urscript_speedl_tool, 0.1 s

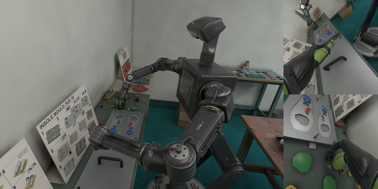R -115 677 1174, 0 100 1, -57 1 -82, 26, tips 15 25 124, 24 64 125, 6 67 125, -11 43 56, -22 42 51. L -102 617 610, 0 100 1, -12 1 -99, 0, tips 65 -95 79, 23 -80 105, 5 -84 111, -13 -78 106, -31 -68 91. Base. Camera 699, 2 44 90, 100 -5 0

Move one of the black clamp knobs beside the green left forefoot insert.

speedl(in_tool([0.000, 0.000, 0.000, 0.00, 0.00, 0.00]), a=5) # right
rq_move(224) # right
set_thumb([-0.008, -0.049, 0.007]) # right
set_index([0.005, 0.015, -0.002]) # right
set_middle([0.001, 0.028, 0.006]) # right
set_ring([0.000, 0.000, 0.000]) # right
set_little([0.000, 0.000, 0.000]) # right
speedl(in_tool([0.000, 0.000, 0.000, 0.00, 0.00, 0.00]), a=5) # left
rq_move(255) # left
set_thumb([0.000, 0.000, 0.000]) # left
set_index([0.000, 0.000, 0.000]) # left
set_middle([0.000, 0.000, 0.000]) # left
set_ring([0.000, 0.000, 0.000]) # left
set_little([0.000, 0.000, 0.000]) # left
set_base([0.000, 0.000, 0.00])
